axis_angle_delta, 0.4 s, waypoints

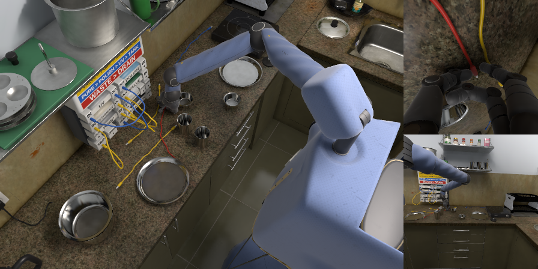R 898 -318 15, 39 -24 -89, 91 -5 41, 0, tips 0 -8 168, 15 28 178, -15 -25 119. Base. Camera 107 567 1502, 30 -47 -83, -84 -54 0

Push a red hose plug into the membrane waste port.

position: 0.0 0.0 -0.1; thumb: 0.0 -0.1 -0.3; index: 0.0 -2.3 -0.4; middle: 0.0 0.0 0.0
base: 0.0 0.0 0.0
